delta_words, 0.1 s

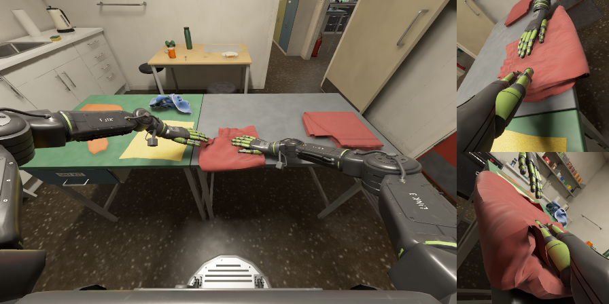R 95 577 492, -41 89 19, -80 -46 38, 30, tips 56 104 75, 27 143 97, 4 154 102, -17 145 98, -40 123 85. L -189 502 463, 5 100 2, -91 6 -42, 30, tips 56 -104 74, 27 -144 96, 4 -153 102, -18 -145 97, -40 -123 85. Base. Head 0 48. Camera 1328, 0 74 67, 100 0 0

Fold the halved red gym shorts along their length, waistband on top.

R right 2 down 12 near 2 tipnear 1 tipright 2 close 2t500499501i500496504m499499499r500499502 L right 1 down 2 away 1 open 1t500500500i500501500m500500500r500500500 B500500500
